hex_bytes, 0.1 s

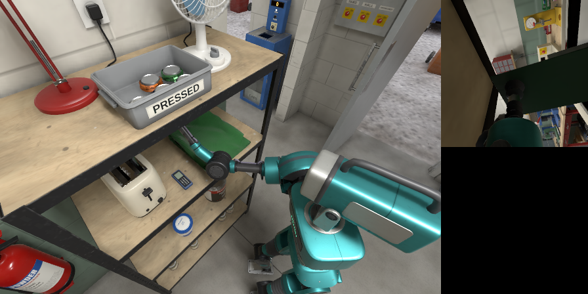R -346 512 471, -67 0 -74, 1 100 0, 0. Camera 1799, -1 76 66, 100 1 0

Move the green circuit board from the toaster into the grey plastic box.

7EF7D7802800800800FFF
